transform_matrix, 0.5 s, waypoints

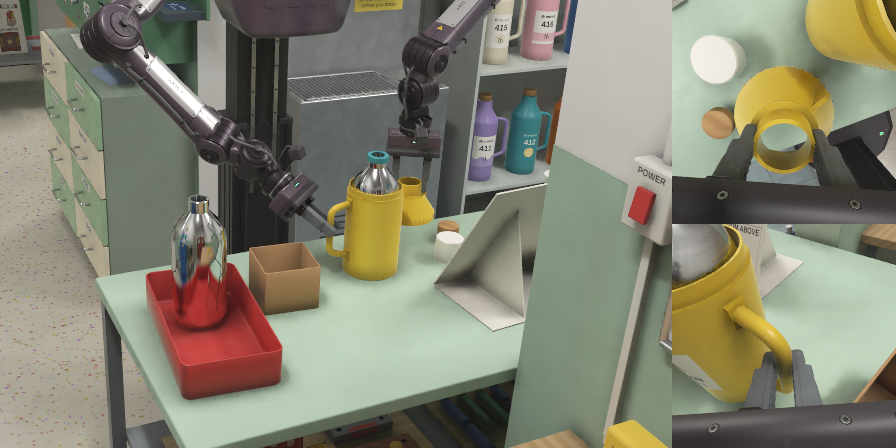R 498 -79 113, 61 58 -54, 69 -72 0, 13. L 416 145 140, 1 0 -100, -47 -88 0, 50. Base. Camera 1995 -845 924, -80 42 -43, 44 90 5
right matrix: 0.392 0.689 0.609 0.498 0.368 -0.724 0.583 -0.079 0.843 -0.004 -0.538 0.113; gripper: 0.013
left matrix: 0.884 -0.467 0.007 0.416 -0.467 -0.884 -0.003 0.145 0.008 0.000 -1.000 0.140; gripper: 0.050
base: 0.000 0.000 0.000

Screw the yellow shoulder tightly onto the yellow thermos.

right matrix: 0.389 0.689 0.612 0.498 0.372 -0.725 0.580 -0.079 0.843 0.002 -0.538 0.113; gripper: 0.000
left matrix: 0.853 -0.522 0.003 0.418 -0.522 -0.853 -0.005 0.141 0.005 0.003 -1.000 0.267; gripper: 0.036
